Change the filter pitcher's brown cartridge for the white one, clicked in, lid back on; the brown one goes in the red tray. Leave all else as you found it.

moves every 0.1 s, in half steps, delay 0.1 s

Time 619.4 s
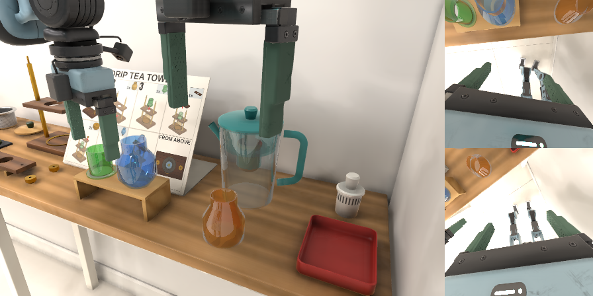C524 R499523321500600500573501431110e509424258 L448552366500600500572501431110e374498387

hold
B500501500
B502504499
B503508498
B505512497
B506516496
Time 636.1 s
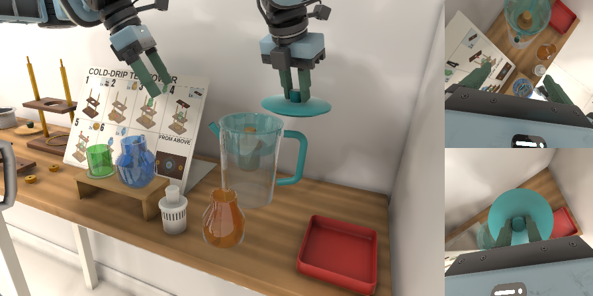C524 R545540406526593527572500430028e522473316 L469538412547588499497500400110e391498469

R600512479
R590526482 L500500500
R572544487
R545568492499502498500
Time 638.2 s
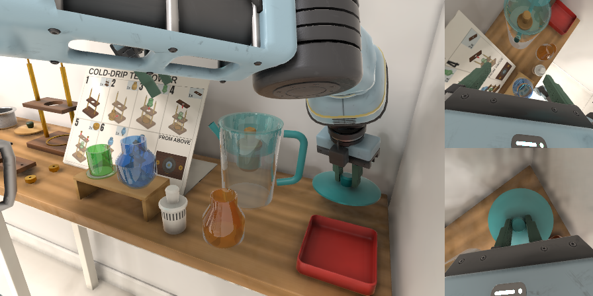C524 R570591401526593526570501429028e518510327 L469538412547588499497500400110e391498469

R500544500
R500530500
R498516501500500500524
R500504500
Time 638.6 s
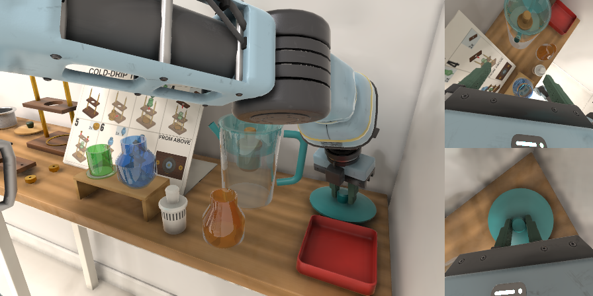C524 R570598401526593526570501429032e515515330 L469538412547588499497500400110e391498469

hold
hold
R500498500 L503500501
R500488500 L513504500500502496500
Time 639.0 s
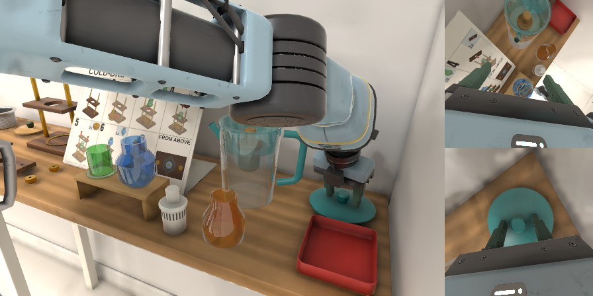C524 R570598401526593526570501429052e515515329 L469538412547588499497500400110e391498469

R500472500 L529508498499502489500
R502446499498500501500 L554514499500502482500
R500422500495500503500e522438486 L577518500499504473500
R497406499494500506500e519432490 L593520500498504467500e522536486
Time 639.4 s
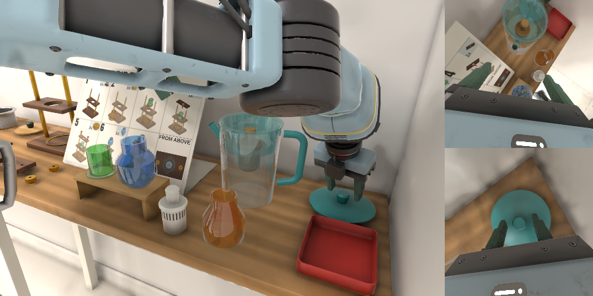C524 R571587401525593525570500429052e519506326 L481540412558582497495500400110e394503467

R493400499493500508500e511436492 L602522500497504465500e525540482
R487394500492500511500e507438496 L604522499497504465500e527546479
R476402501490500512500 L597524499497504465500
R464410505490500510500 L579518499498504471500
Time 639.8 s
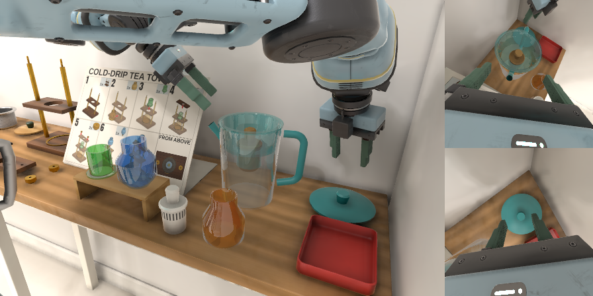C524 R568567401520596520570501429052e521493325 L500545412574567494492500400110e400513463

R453416509490500510500 L559510500499502478500
R432434513490500510500 L534504500500502487500
R418456516490500510500 L513502500499500494500
R407474520491500509500
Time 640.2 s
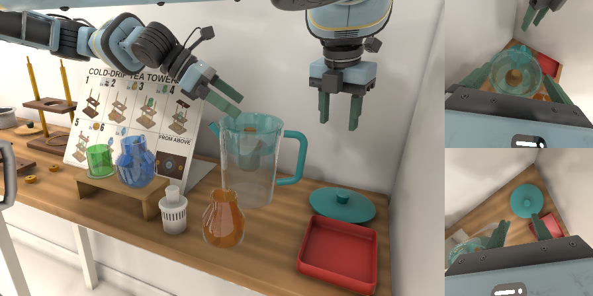C524 R556551403512598513570500429052e520483326 L511547412582556492490500401110e403518460

R399486522491500509500
R396492521490500510500 L500500500
R396496521490500510500
R402496520491500509500e480486531
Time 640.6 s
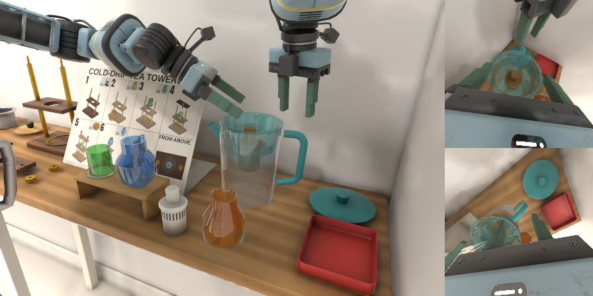C524 R531548408505600505570500429052e517479331 L511547412583556492490500400110e403518460

R413496519493500508500e479486529
R437498513494500506500 L500500500
R464500508496500505500
R484500504
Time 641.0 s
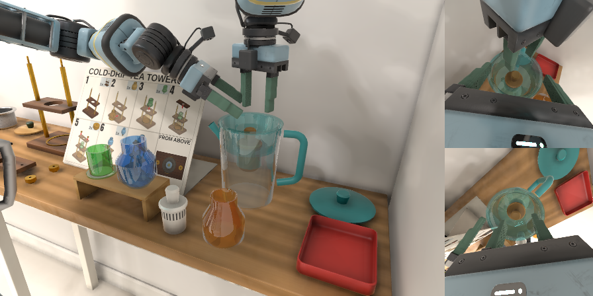C524 R516547412500600500571500429052e513477336 L511547412583556492490500400110e403518460

hold
hold
hold
R500510500500500500497 L501508502
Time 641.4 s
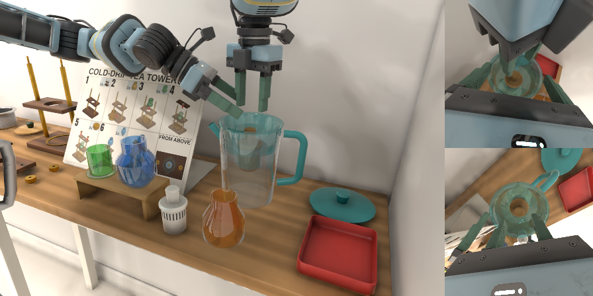C524 R516547412500600500571500429052e513477336 L511547412583556492490500400110e403518460

R499522498500500500495 L503516501
R499540498 L504526500
R499554498 L504532500
R500560500 L501534502
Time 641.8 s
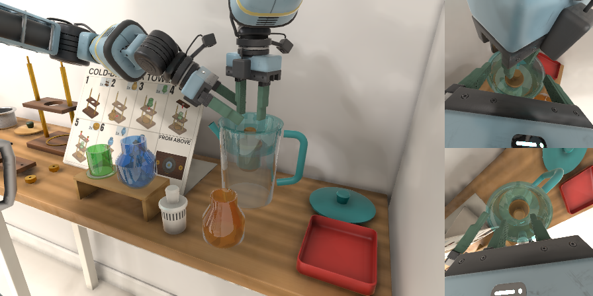C524 R515555411500600500570500429047e514482337 L512553412583556492490500400110e402521459

R500556500 L500530500
R500542500 L498532501
R503530501 L498540501
R504516503 L499544503
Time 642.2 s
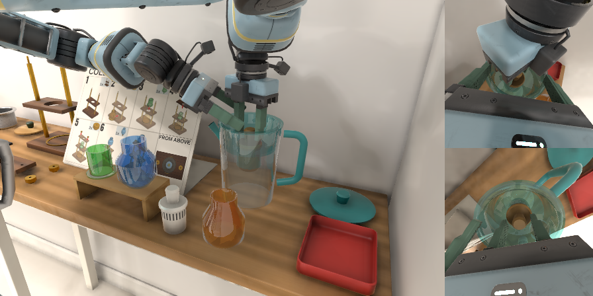C524 R515565411500600500570500429047e513487338 L512554411585552492490501401110e401523458

R504506503 L499546503
R505502502
R505500502500500500460
R505498502500498500460
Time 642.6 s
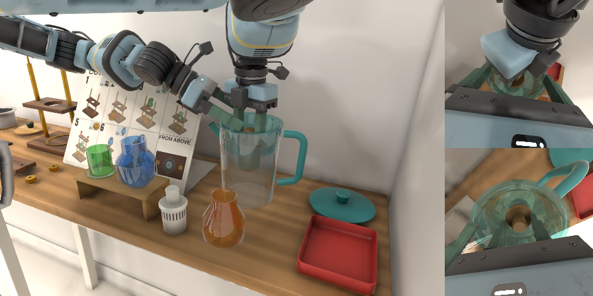C524 R515566411500600500571500429031e513488338 L512554411586551492490501401110e401524458

R505496502500500500461
R503496505
hold
R503492505
R503488505
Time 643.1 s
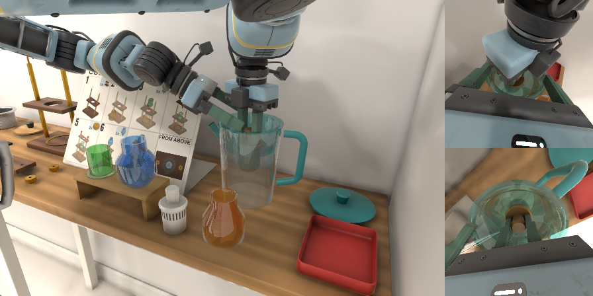C524 R515566411500600500571500429027e513488338 L512554411586551492490501401110e401524458

R503476505
R503462505
R503438505
R504436503
